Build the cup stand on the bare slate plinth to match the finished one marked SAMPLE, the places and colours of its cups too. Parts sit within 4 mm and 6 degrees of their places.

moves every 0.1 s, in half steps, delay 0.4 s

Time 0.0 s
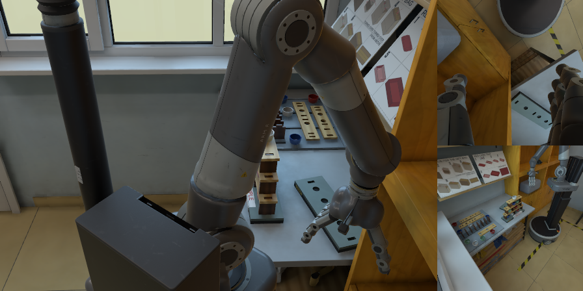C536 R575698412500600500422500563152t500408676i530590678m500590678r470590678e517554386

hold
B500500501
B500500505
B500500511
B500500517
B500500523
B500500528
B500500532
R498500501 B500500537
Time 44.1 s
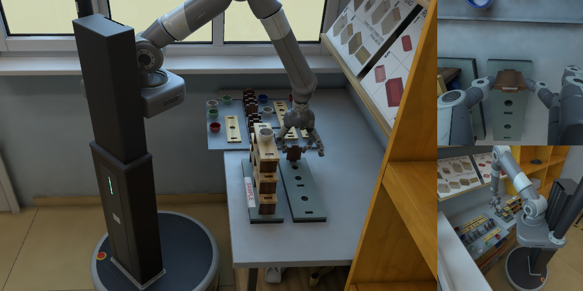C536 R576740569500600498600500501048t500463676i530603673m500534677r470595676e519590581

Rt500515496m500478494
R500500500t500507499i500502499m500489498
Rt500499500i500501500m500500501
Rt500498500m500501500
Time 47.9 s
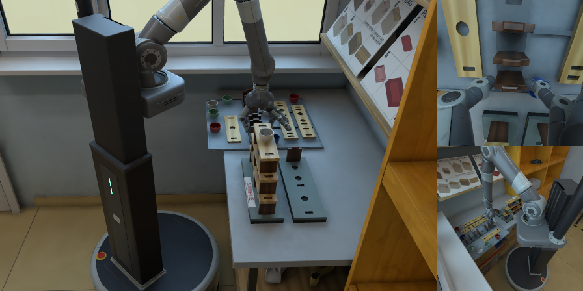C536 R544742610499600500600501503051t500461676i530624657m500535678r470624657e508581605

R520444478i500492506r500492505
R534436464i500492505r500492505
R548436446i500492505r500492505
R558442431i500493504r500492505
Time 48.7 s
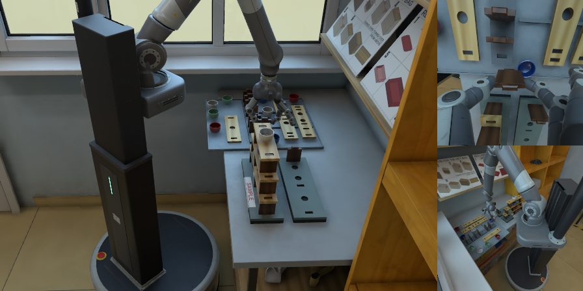C536 R553726600500600500600500503048t500463675i530606671m500534677r470605671e501572596

R549486401
R543500396i500496501
R534516397
R526530398
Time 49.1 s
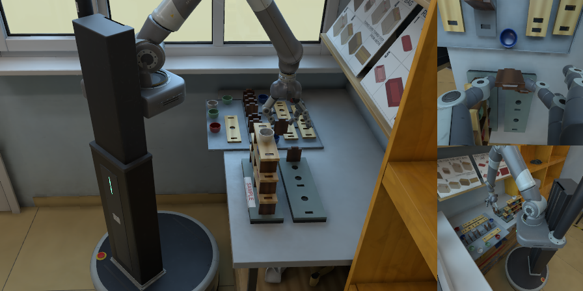C536 R567717581499600500600501503048t500463675i530599674m500534677r470596676e503573586

R516544400498502499500
R508554407
R500558420
R497554433
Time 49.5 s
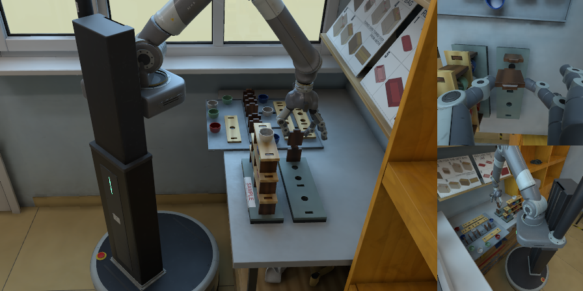C536 R576718558499600501600501503048t500463675i530595676m500534677r470594676e510580575

R495544452
R495532468
R497516485
hold
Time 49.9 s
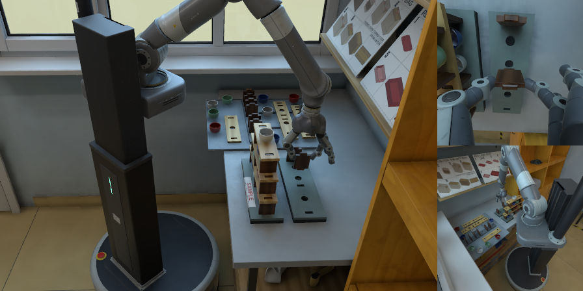C536 R577730538499600500600501503048t500463675i530595676m500534677r470594676e516590564

hold
hold
R500500500
R500504500497498497500
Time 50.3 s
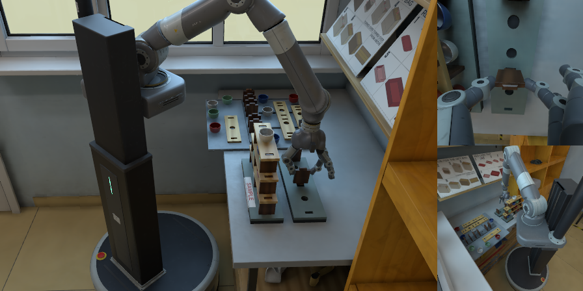C536 R577736532499600500600501503048t500463675i530595676m500534677r470594676e518593561

R502508501495498496500
R502508501
R500510500497500500500
R498512499
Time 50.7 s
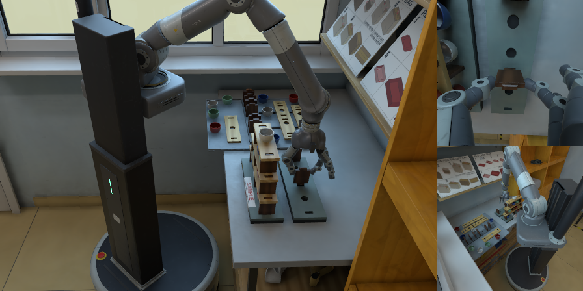C536 R577736532500600500600500503048t500463675i530595676m500534677r470594676e518593561

R499512502
hold
R500502500
hold
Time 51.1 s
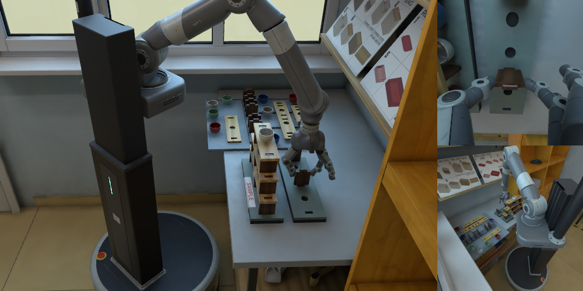C536 R577738532501600497600499504048t500463675i530595676m500534677r470594676e519594562

hold
Rt500511497m500484496
R500500500t500503499m500495499
Rt500499500m500501500
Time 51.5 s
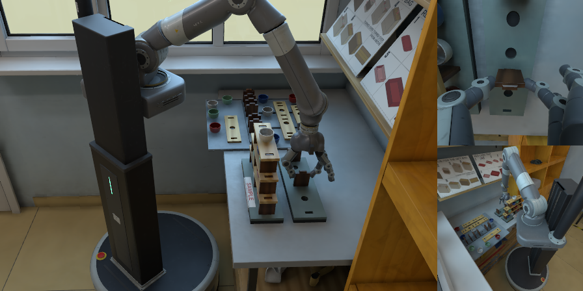C536 R577739532501600497600499503049t500462675i530595676m500534677r470594676e519594562

R500496500t500498500m500502500
R500478500t500497500m500503500
R500456503t500496500i500502499m500504500r500502499
R497430510500502500500t500492500i500514493m500508500r500515492
R495410519500504500500t500497500i500517491m500504500r500517491
R491402534500506500500i500520488r500517490
R489406545502508501500i500515490r500515490
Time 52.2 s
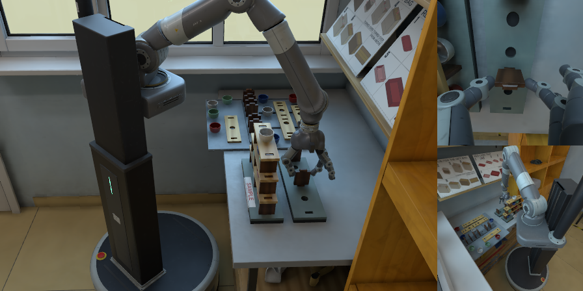C536 R577734532501600497600499504055t500459675i530595676m500538678r470594676e517591563

R485428560500510503500i500512491r500513490
R484454571500514503500i500508493r500510492
R482484586502516501500i500505496r500506495
R479510596503516503500i500503497
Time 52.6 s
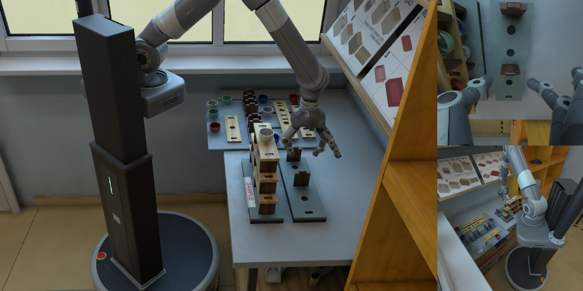C536 R575714539502600497600498499063t500456675i530616664m500542678r470614666e507578570

R477534602503518503500
R477548605502518501500
R479558603502518501500
R478562601502516501500
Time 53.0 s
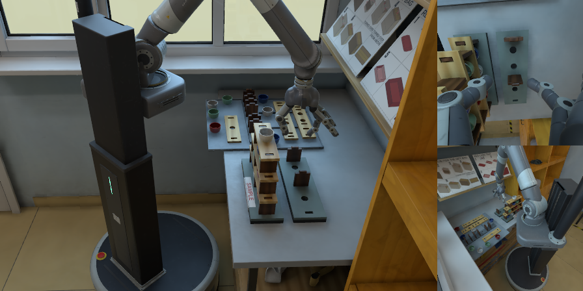C536 R571709558501600498599499488063t500456675i530624657m500542678r470624657e501572580

R478568595503516500500
R479570591501516498500
R480568582501514498500
R485564570501512498500
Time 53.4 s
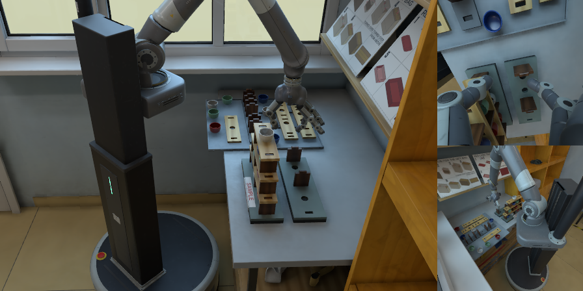C536 R566721581500600498597500474063t500456675i530624657m500542678r470624657e505575592

R489552552501508498500
R492536535503506500500
R493516518
R499504504
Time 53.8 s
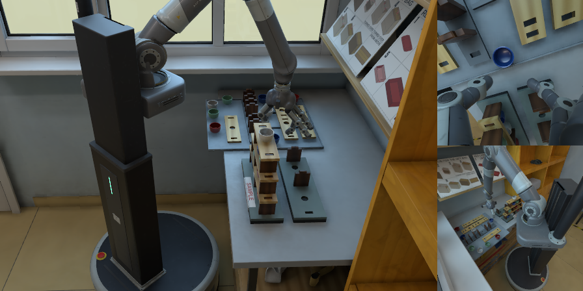C536 R562737599500600499593500463063t500456675i530624657m500542678r470624657e511583603

R500500500
hold
R500502500
R502512501
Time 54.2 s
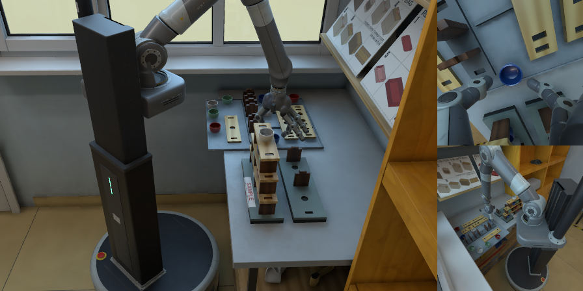C536 R560742604500600500592500460063t500456675i530624657m500542678r470624657e513586605

R503524503t500504500m500497500
R504528501m500496500
R503526500t500505500
R500520500t500504500m500496500
R500514500t500504500m500496500
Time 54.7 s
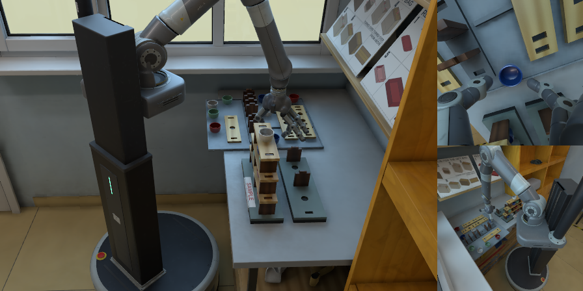C536 R561744604500600500592500460063t500456675i530624657m500542678r470624657e515588605

R500508500t500504500m500496500
Rt500504500m500496500
Rt500504500m500496500
Rt500504500m500496500
